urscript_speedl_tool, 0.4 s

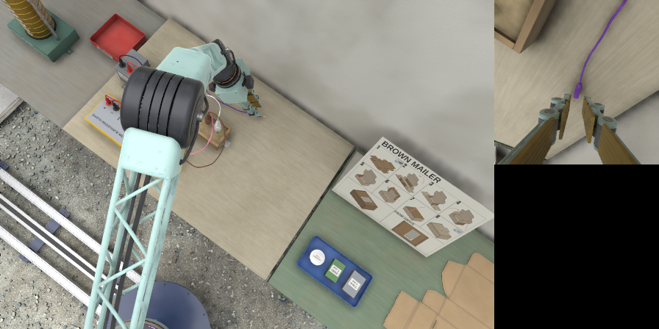R 146 1218 550, 47 88 -5, 10 0 100, 24. Camera 1282, 9 96 26, 100 -9 0

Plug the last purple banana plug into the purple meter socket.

speedl(in_tool([0.008, -0.001, 0.015, 0.06, 0.00, 0.12]), a=5)
rq_move(220)
